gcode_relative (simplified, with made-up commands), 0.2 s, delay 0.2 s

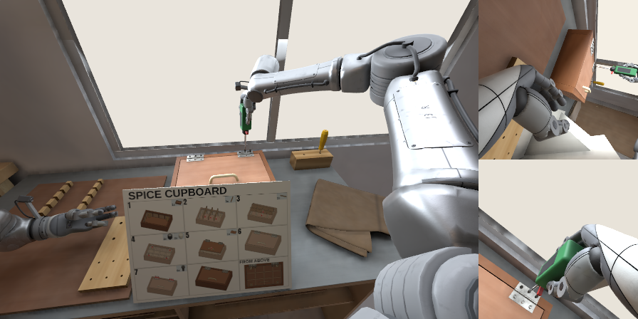R 791 -391 276, 3 4 -100, 98 -20 2, 36, tips 15 27 134, 25 79 135, 6 79 135, -11 46 60. L 647 158 136, -46 -83 32, -47 54 70, 24, tips 15 -30 134, 26 -70 135, 6 -70 136, -11 -44 71. Base. Head -26 35. Camera 136 -39 592, 73 -36 -58, -44 -90 0

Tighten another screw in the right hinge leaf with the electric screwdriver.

T1 G91 G1 X0.6 Y0.3 Z-1.8 A0.0 B0.0 C0.0 S21.2
T2 G91 G1 X0.0 Y0.0 Z0.0 A0.0 B0.0 C0.0 S24.2
